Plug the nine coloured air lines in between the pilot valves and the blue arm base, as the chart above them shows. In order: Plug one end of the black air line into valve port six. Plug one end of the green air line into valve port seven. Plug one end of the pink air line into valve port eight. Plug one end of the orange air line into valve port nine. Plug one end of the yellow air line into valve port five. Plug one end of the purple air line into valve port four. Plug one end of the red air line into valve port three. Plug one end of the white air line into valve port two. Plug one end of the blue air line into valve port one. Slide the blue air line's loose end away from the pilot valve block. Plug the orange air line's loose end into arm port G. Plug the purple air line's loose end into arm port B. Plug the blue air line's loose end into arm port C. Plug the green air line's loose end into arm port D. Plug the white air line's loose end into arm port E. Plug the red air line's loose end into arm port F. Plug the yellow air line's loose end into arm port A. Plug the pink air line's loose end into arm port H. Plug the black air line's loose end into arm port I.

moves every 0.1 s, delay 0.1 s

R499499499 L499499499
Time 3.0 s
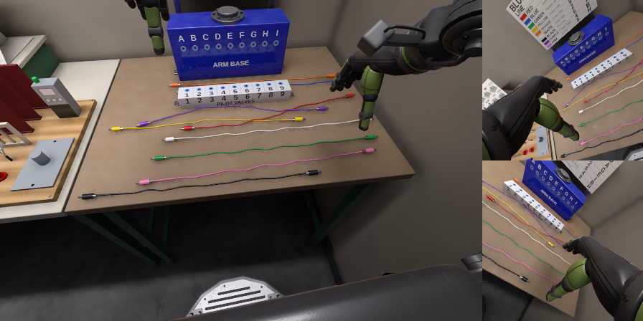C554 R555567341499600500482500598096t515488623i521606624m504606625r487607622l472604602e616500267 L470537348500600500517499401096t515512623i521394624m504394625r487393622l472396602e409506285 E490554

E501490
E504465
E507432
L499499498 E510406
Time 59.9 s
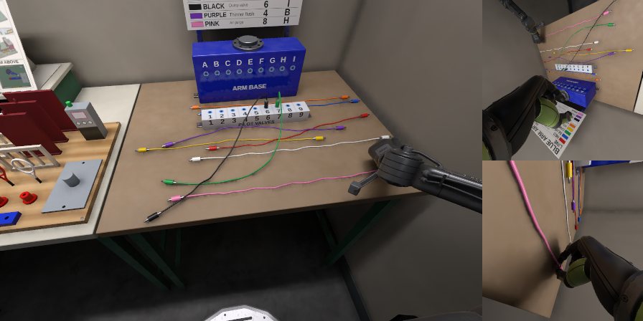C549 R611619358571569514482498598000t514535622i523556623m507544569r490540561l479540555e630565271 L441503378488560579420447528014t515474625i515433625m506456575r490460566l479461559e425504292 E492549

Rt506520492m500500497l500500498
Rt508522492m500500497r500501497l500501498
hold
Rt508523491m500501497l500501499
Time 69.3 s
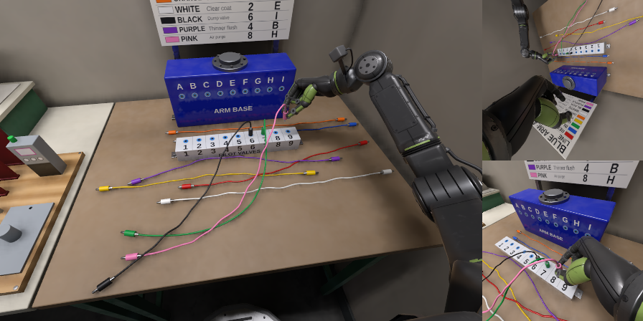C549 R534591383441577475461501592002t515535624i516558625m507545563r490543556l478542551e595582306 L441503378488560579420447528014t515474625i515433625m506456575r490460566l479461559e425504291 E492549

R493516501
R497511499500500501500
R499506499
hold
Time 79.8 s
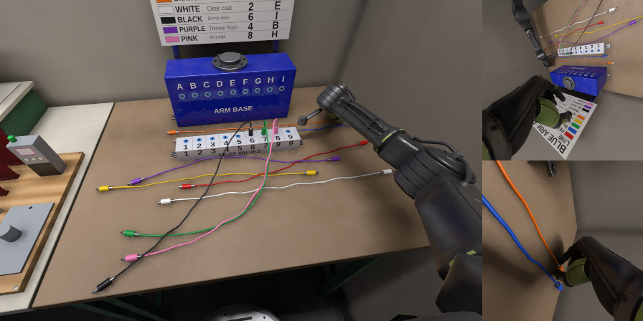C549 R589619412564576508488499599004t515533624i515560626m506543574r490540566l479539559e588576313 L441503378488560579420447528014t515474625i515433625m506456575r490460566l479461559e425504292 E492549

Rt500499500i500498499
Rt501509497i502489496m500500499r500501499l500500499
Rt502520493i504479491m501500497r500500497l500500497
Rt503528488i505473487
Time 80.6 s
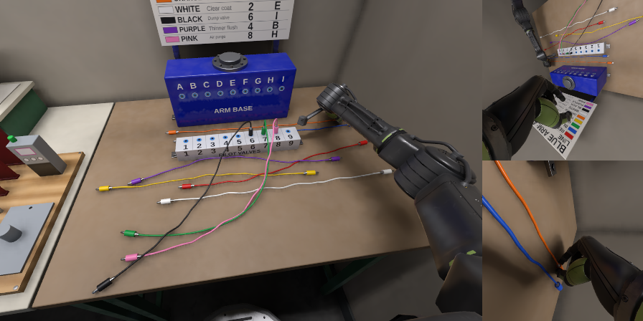C549 R589619412564576508488499599000t514536624i516558625m506543569r490540561l479540555e588576313 L441503378488560579420447528014t515474625i515433625m506456575r490460566l479461559e425504292 E492549

Rt504525489m500500497r500500497l500500498
R501500498
R501496498m500500497r500501498l500500498
R501490498
R500481498500500501500t504522491i505476489m500500497l500501498
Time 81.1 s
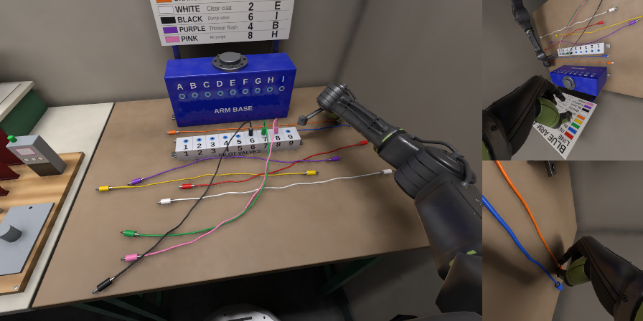C549 R589619412564577508488500599000t515536624i516557626m507544566r490540558l479540553e589576313 L441503378488560579420447528014t515474625i515433625m506456575r490460566l479461559e425504291 E492549

R498475498500500502500t503514495i503484493m500501498r499501499
R495476496499500507500t502511496i502488495
R492481494498500512500m500501499r499501499
R489487492498500516500i502488496r500501499l500501500e508493498
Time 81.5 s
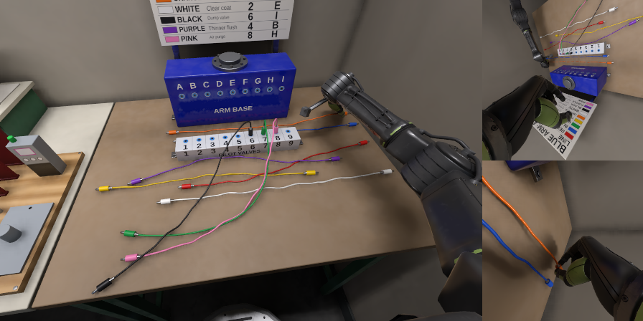C549 R588611412560580507488500599001t516534624i516557625m507544563r490541557l478541551e591573313 L441502378488560579420447528014t515474625i515433625m506456575r490460566l479461559e425504291 E492549

R486491491498500518500r500502499
R483490489498500519500
R480490488497500519500
R479490487497500519500
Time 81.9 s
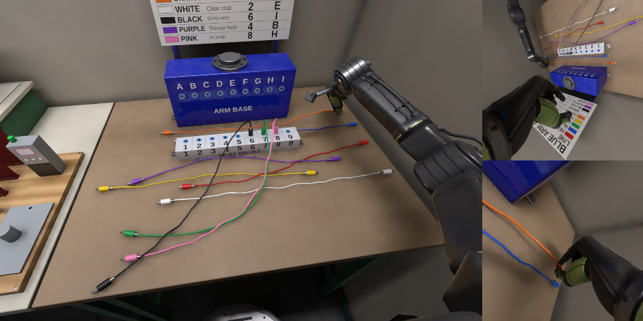C549 R582607408538592505488500599002t516534624i516557625m507545563r490543556l478542551e595571311 L441503378488560579420447528014t515474625i515433625m506456575r490460566l479461559e425504291 E492549

R479490486497500519500t500512497
R479490486497500519500t500513496i502486495
R478490487498500519500t500512496i502488495
R478491487498500519500
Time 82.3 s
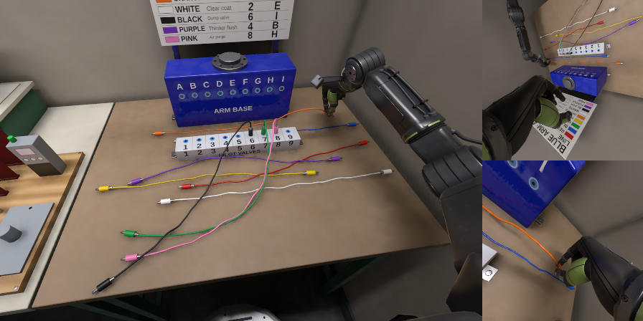C549 R572603403511599501488500599002t516534624i516557625m507545562r490543556l478542551e598572309 L441503378488560579420447528014t515474625i515433625m506456575r490460566l479461559e425504291 E492549

R479491487497500519500
R479491486497500519500i502488496
R478490486498500519500
R478491487498500519500
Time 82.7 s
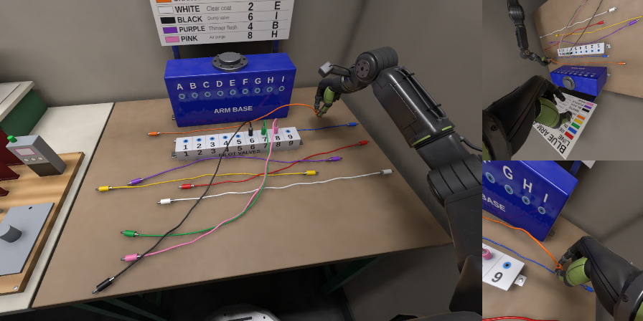C549 R562600397483598497487500599002t515534624i516557625m507545562r490543556l478542551e600575306 L441503378488560579420447528014t515474625i515433625m506456575r490460566l479461559e425504291 E492549

R478492487497500519500e503507494
R478492487497500519500
R478492487498500519500
R480493487497499519500 L499500498
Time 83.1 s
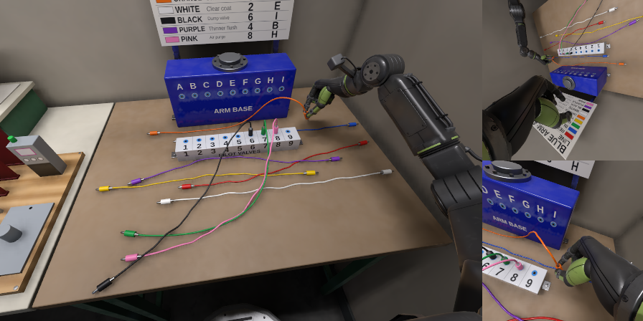C549 R552596392456590494487500599002t515534624i516557625m507545562r490543556l478542551e602579303 L441503378488560579420447528014t515474625i515433625m506456575r490460566l479461559e425504291 E492549

R482494488497499519500
R484496490498500518500
R487500492498500517500
R491506494498500513500
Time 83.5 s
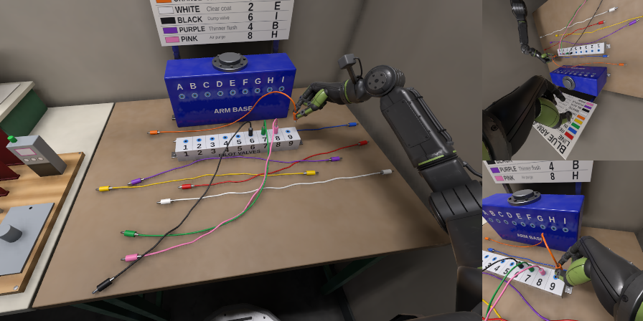C549 R543593387434574491487500599002t515534624i516557625m507545562r490543556l478542551e602585300 L441503378488560579420447528014t515474625i515433625m506456575r490460566l479461559e425504292 E492549

R495511496499500508500
R497511497
R498509498
R499505499
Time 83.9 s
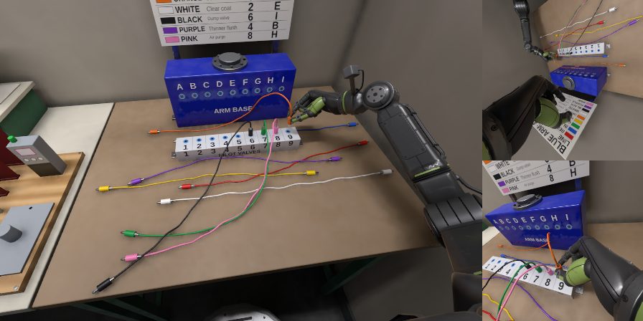C549 R541597386424565490487500599002t515534624i516557625m507545562r490543556l478542551e601590297 L441503378488560579420447528014t515474625i515433625m506456575r490460566l479461559e425504292 E492549

hold
hold
hold
R500502500
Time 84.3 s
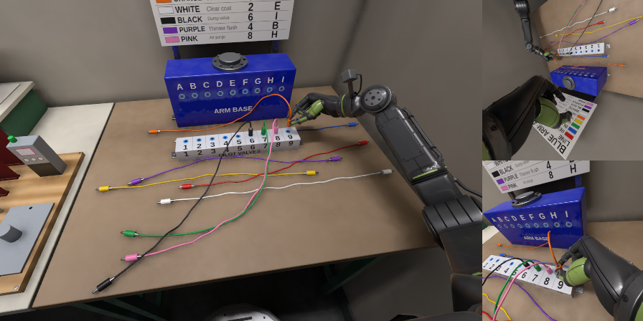C549 R541599386424565489486500599002t515534624i516557625m507545562r490543556l478542551e601590296 L441503378488560579420447528014t515474625i515433625m506456575r490460566l479461559e425504292 E492549

R500505501501500501500
R500506500
R500505499
R500504499
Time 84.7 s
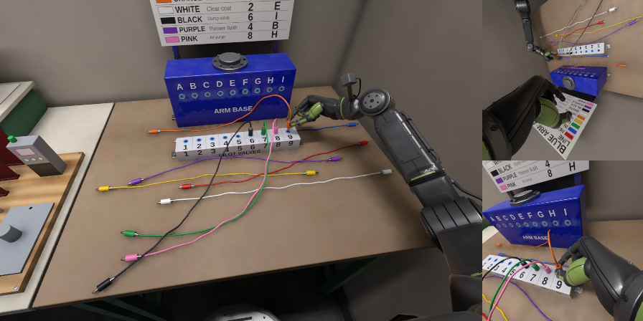C549 R541601386424564490486499599002t515534624i516557625m507545562r490543556l478542551e600591296 L441503378488560579420447528014t515474625i515433625m506456575r490460566l479461559e425504292 E492549

R499503499
R499504498
R498505498
R498504498t501513496i503486495
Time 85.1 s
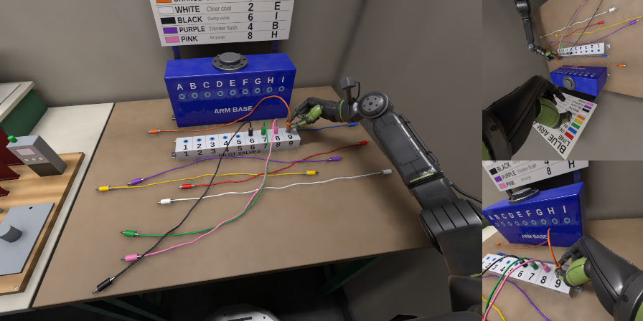C549 R541603387424564490487499599001t516535624i516557625m507545562r490543556l478542551e600592296 L441503378488560579420447528014t515474625i515433625m506456575r490460566l479461559e425504292 E492549

Rt501516495i503484494
Rt501518494i503481492
Rt501521492i503478490
R499503498t501525490i504475488
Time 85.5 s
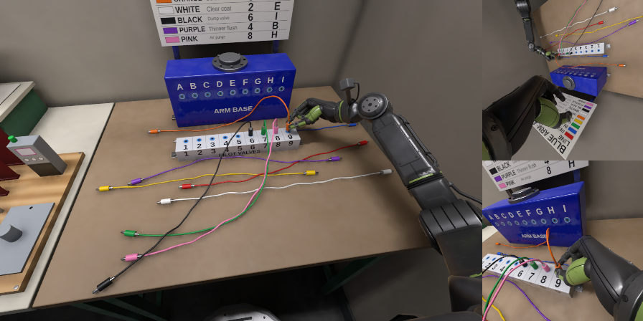C549 R541603387424564490487499599001t516535624i516557625m507545562r490543556l478542551e600592296 L441503378488560579420447528014t515474625i515433625m506456575r490460566l479461559e425504292 E492549

R499509497t501526489i505474487
R500515495
R499517495
R498517495
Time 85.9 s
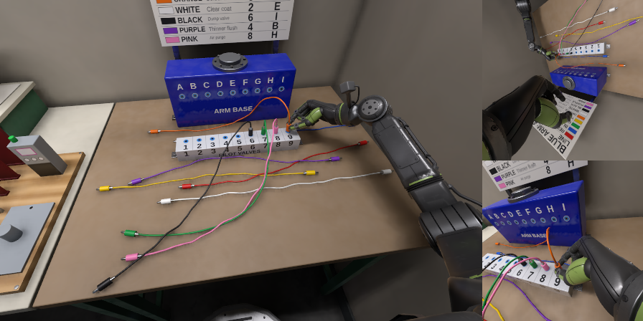C549 R541605387423563491487498599000t517536624i517557625m507545562r490543556l478542551e600593295 L441503378488560579420447528014t515474625i515433625m506456575r490460566l479461559e425504292 E492549

R498515495
R498514494498499498500
R497515493
R493509492t502516493i504478490
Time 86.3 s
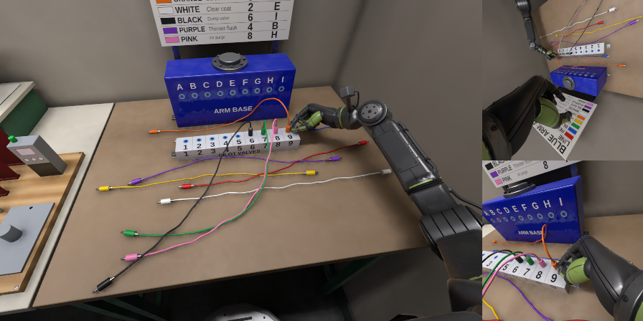C549 R542608386423564491488499599000t516544621i517553624m507545562r490543556l478542551e600594294 L441503378488560579420447528014t515474625i515433625m506456575r490460566l479461559e425504292 E492549

R491509493t502517492i504477489
hold
R491510495t500500501i501496499m500499511r500497509l501497508
R491508496t501510497i502486494m500499508r500498507l501497506
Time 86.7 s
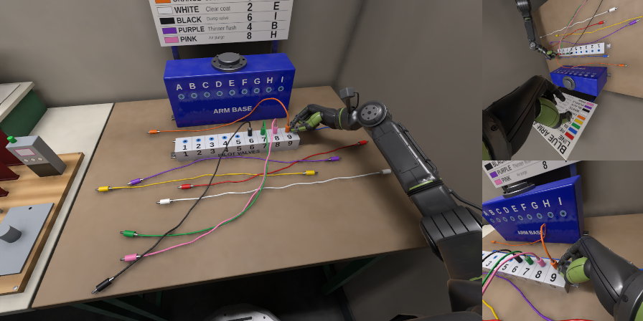C549 R542608386423564492488498599000t516544621i517553624m507545563r490543556l478542551e600594293 L441503378488560579420447528014t515474625i515433625m506456575r490460566l479461559e424504292 E492549

R492498498t499500500i500495498m499499509r500498508l501498506
R493489501t500511496i502485494m500500501r500500501l500500501
R494488501t503521490i505476487m500500497r500500497l500501498
Rt504518492i504480490m500500497r500500497l501500497
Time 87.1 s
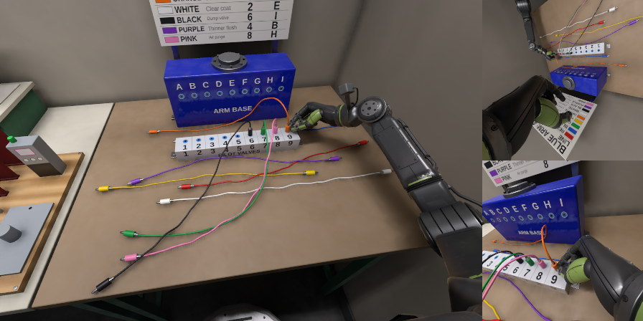C549 R542606386424565490487500599000t513542622i517552624m506543572r490540564l479539558e600593295 L441503378488560579420447528014t515474625i515433625m506456575r490460566l479461559e424504291 E492549

Rt504516494i503485493m500500497r500500497l501501498
Rt504510497i502490496m500500497r500501497l500501498
Rt503495502i500501502m500500505r500500505l500499504
R495500498
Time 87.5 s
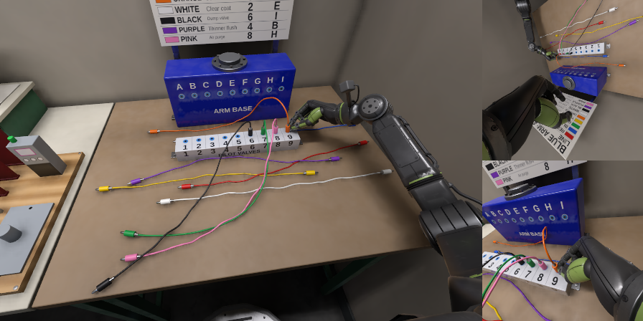C549 R542605387424565490487500599000t513542623i517552624m506544568r490541560l479541554e600593295 L441503378488560579420447528014t515474625i515433625m506456575r490460566l479461559e424504291 E492549

R495503497t502502500i500498499
Rt503505499i501495497m500501500r500501500l500501500
Rt502507499i501494497m500500498r500500498l500501498
Rt502505499i501493498m500500497r500500497
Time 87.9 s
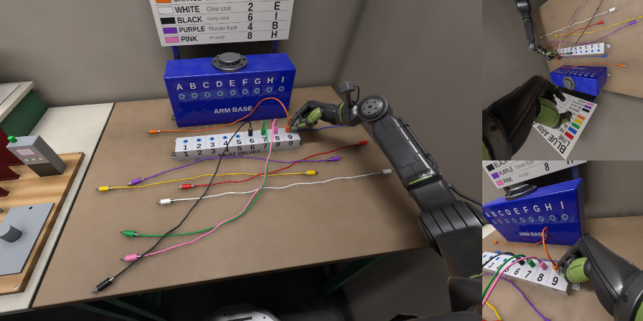C549 R542605387424564490487499599000t514542623i517554625m506544573r490541565l479539559e600593295 L441503378488560579420447528014t515474625i515433625m506456575r490460566l479461559e424504292 E492549

R495502498
hold
hold
L498500498
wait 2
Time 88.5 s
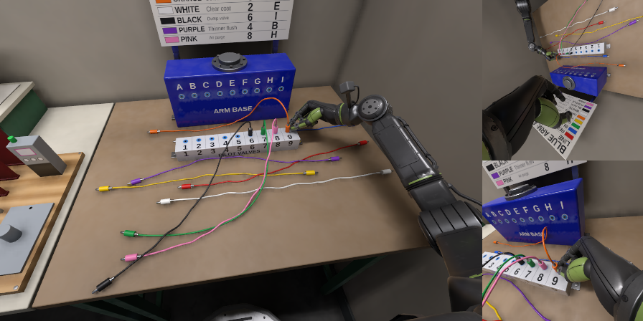C549 R542605387424564490487499599000t514542624i516553625m506544571r490540563l479540557e600593295 L441503378488560579420447528014t515474625i515433625m506456575r490460566l479461559e424504292 E492549

hold
Rt501503499i501497499
Rt499500500i500500501
Rt500498500i500502500
Rt500495500i499504499
Rt502488501i499511499m500500501r500500501l500500501
Rt502482501i498515499m500500502r500500502
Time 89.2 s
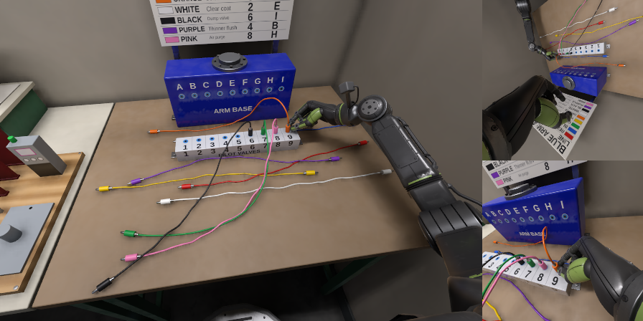C549 R542606387424564490487500599000t512541623i516556625m506544571r490540563l478540557e600593295 L441503378488560579420447528014t515474625i515433625m506456575r490460566l479461559e424504292 E492549

Rt504481501i499511500m500500502l500500502
Rt502491500i499504500m500500502r500500502
Rt501500500m500500502
Rt499504500
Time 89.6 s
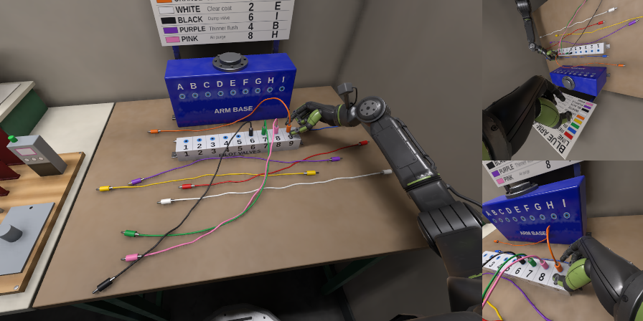C549 R541606386424564490486500599019t516522624i515568625m506543573r490540565l478540559e600593295 L441503378488560579420447528014t515474625i515433625m506456575r490460566l479461559e424504292 E492549

hold
hold
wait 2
R501497499 L498501498500499499500
R505492499 L496505497500497498500
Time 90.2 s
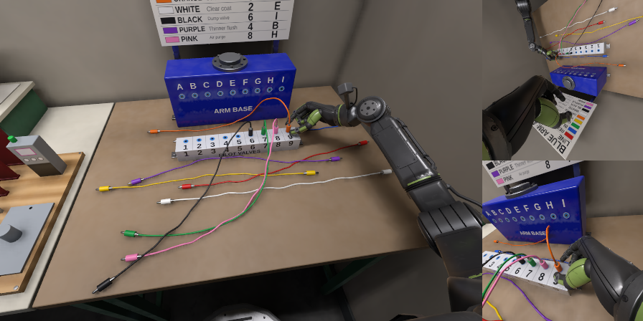C549 R541606386424564490486500599015t515526624i515568625m507543574r490540566l478540559e600593295 L441503378488560579420447528014t515474625i515433625m506456575r490460566l479461559e424504292 E492549

R510485500 L494512496499493497500
R515478501 L491519495499489495500
R516472500502498499500 L490523495499487494500
R512467497504495497500 L490523495498487493500
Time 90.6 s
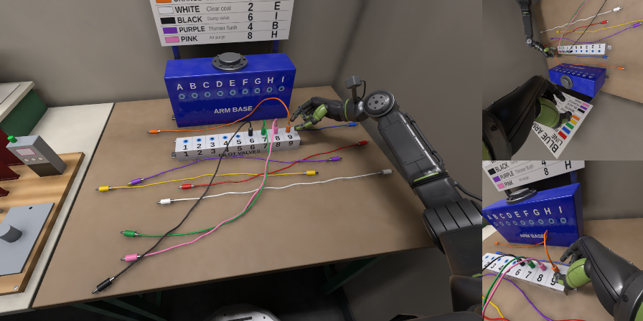C549 R545601387424564490486500599015t515526624i515568625m507543574r490540566l478540559e601591296 L439508377483561577416450521014t515474625i515433625m506456575r490460566l479461559e415509291 E492549

R504465494507492494500 L492519495498489494500
R498462491509489492500 L494513496499492496500
R494461489511487492500 L496508497500496497500
R493460488511487492500
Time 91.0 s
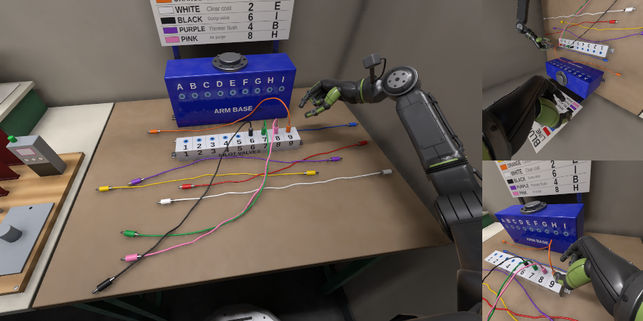C549 R548587385430571488475492597015t515526624i515568625m507543574r490540566l478540559e604584298 L435516376476564573410458507014t515474625i515433625m506456575r490460566l479461559e405516289 E492549

R493461488511487491500
R493461488511487491500e499479512
R494462489511487491500e498478512
R494461489511487492500
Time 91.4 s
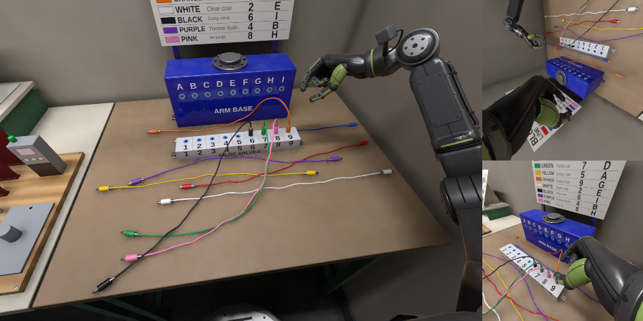C549 R546571380443581489456481588015t515526624i515568625m507543574r490540566l478540559e604577303 L435517376476565572409459506014t515474625i515433625m506456575r490460566l479461559e404517288 E492549

R492464490511487492500
R491470492511488491500
R491476495511488491500
R491480497511487492500
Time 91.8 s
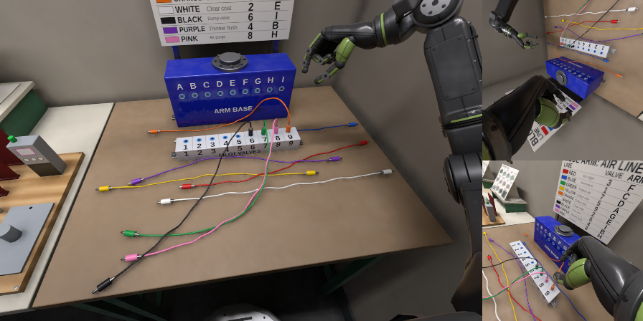C549 R544557376455589494438474574015t515526624i515568625m507543574r490540566l478540559e602568308 L435517376476565572409459506014t515474625i515433625m506456575r490460566l479461559e404517288 E492549

R492483498511487492500
R492484499511487491500
R492484499511487491500
R491483498511487491500
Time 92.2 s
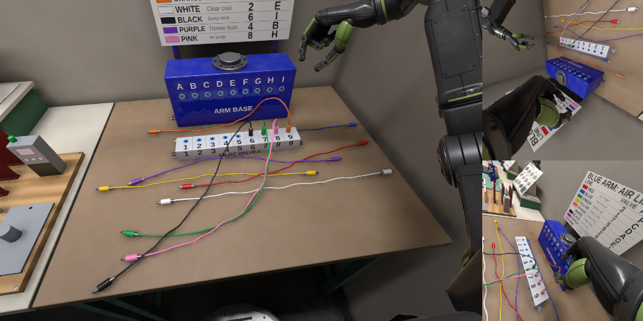C549 R541550376468595501422473556015t515526624i515568625m507543574r490540566l478540559e597561313 L435517376476565572409459506014t515474625i515433625m506456575r490460566l479461559e404517288 E492549

R491484498511487491500
R491485498511487492500
R492485498511488492500
R492484498511488491500
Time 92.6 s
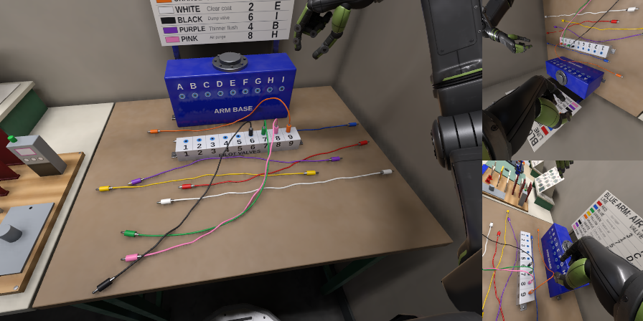C549 R538544376479597512409476535015t515526624i515568625m507543574r490540566l478540559e592555316 L435517375476565572409459506014t515474625i515433625m506456575r490460566l479461559e404517288 E492549

R492484498511487491500
R492484498511487491500
R493485498511487491500
R492485498511487492500
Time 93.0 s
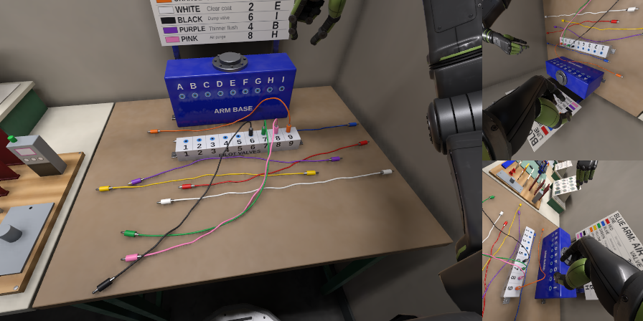C549 R535538377488596525402484514015t515526624i515568625m507543574r490540566l478540559e587548319 L435517375476565572409459506014t515474625i515433625m506456575r490460566l479461559e404517288 E492549

R493485498511488492500
R492485498511488491500
R493485498511487491500
R493485498511487491500
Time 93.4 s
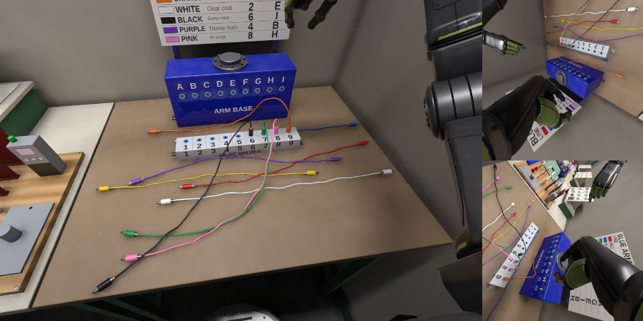C549 R532531377494592539400497494015t515526624i515568625m507543574r490540566l478540559e583542320 L435517375476565572409459506014t515474625i515433625m506456575r490460566l479461559e404517288 E492549

R493484500511487491500
R492482503511487492500
R492480506511487492500
R492480508511488491500
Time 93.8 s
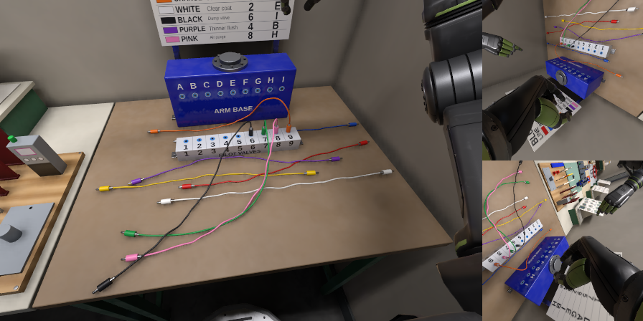C549 R529525378496585553404512475015t515526624i515568625m507543574r490540566l478540559e578535321 L435517375476565572409459506014t515474625i515433625m506456575r490460566l479461559e404517288 E492549

R492479509511488491500
R492478509512487491500
R492478510512487491500
R493478510511488491500
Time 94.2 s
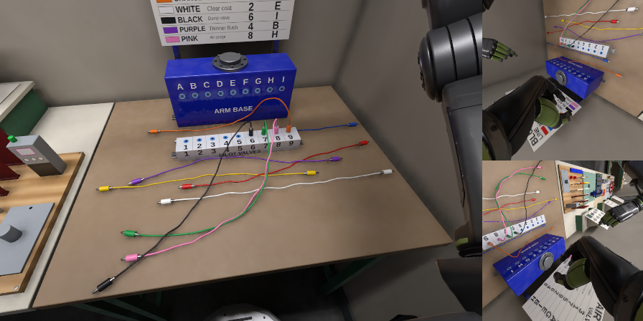C549 R525516383496575566413529461015t515526624i515568625m507543574r490540566l478540559e570524320 L435517375476565572409459506014t515474625i515433625m506456575r490460566l479461559e405517288 E492549

R493478509511488492500
R493479509511488492500
R494483508510489493500
R496487505507492495500
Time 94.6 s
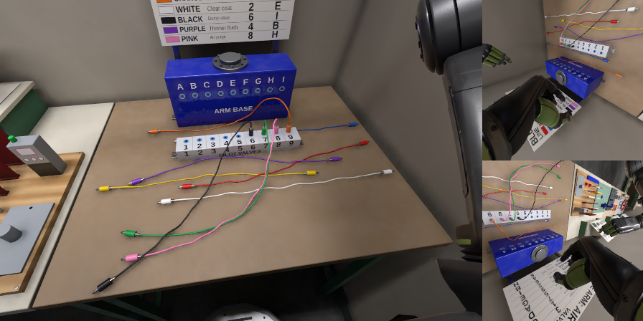C549 R522507388491565576425546452015t515526624i515568625m507543574r490540566l478540559e561513316 L435517375476565572409459506014t515474625i515433625m506456575r490460566l479461559e405517288 E492549

R499492502504496497500
hold
hold
hold
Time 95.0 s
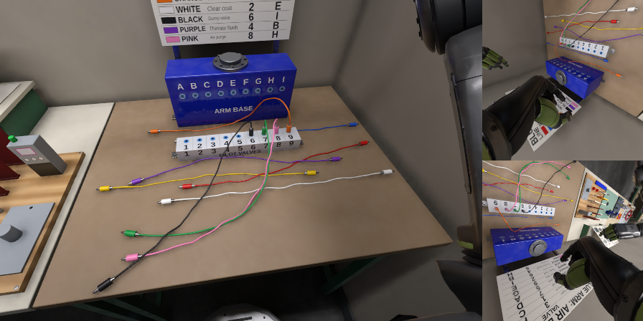C549 R521503390489560579431553450015t515526624i515568625m507543574r490540566l478540559e555507313 L435517375476565572409459506014t515474625i515433625m506456575r490460566l479461559e405517288 E492549

hold
hold
R501500497 L502498498
R501501497 L503498499
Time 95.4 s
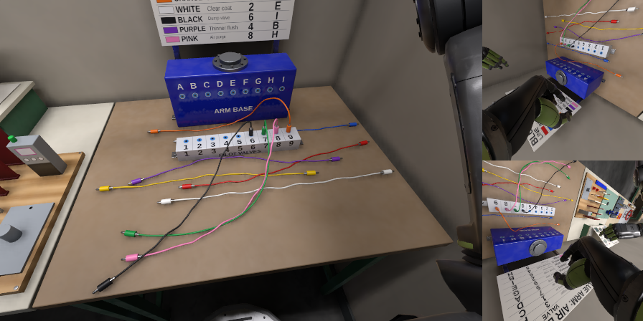C549 R521503390489560579431553450015t515526624i515568625m507543574r490540566l478540559e555507313 L435517375476565572409459506014t515474625i515433625m506456575r490460566l479461559e405517288 E492549

hold
hold
hold
hold
B499494505
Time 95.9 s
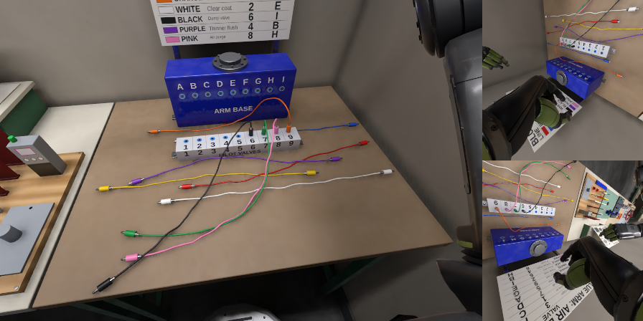C549 R521503390489560579431553450015t515526624i515568625m507543574r490540566l478540559e556508314 L436517376476565572409459506014t515474625i515433625m506456575r490460566l479461559e405516289 E492549

B498482516
L503498498 B497468530
B496456541
B496448548
